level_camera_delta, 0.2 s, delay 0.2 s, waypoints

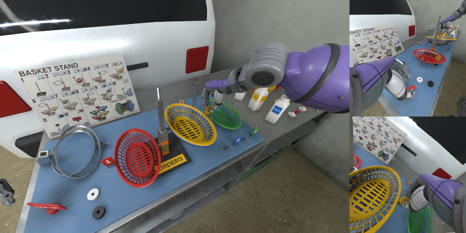R 127 306 369, -3 100 3, -47 -4 88, 7, tips 15 36 124, 24 57 125, 7 58 125, -10 42 57. L -367 326 58, 49 87 -7, -15 0 -99, 30, tips 15 -24 124, 23 -69 125, 6 -70 125, -10 -40 66. Base. Head -11 44. Camera 1272, 0 69 72, 100 0 0

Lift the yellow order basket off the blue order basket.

R500499500500501500510t500495500i500504500m500504500r500498509 L500500500500500500502t499500500i500499500m500501500r500500500 E499500
